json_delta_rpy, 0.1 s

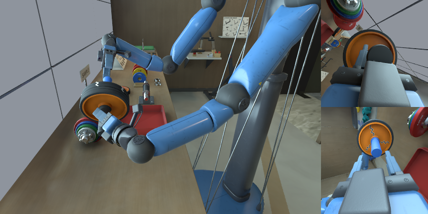R 606 -171 300, 24 88 -42, 15 -46 -88, 58. L 668 19 202, 31 -95 4, 58 23 78, 36. Base. Camera 727 637 524, -37 -82 -43, -91 40 2

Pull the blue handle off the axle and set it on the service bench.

{"right": {"position": {"x": 3.7, "y": 12.8, "z": -8.0}, "rotation": {"roll": 0.2, "pitch": -0.2, "yaw": 0.0}}, "left": {"grip": 0.00}}
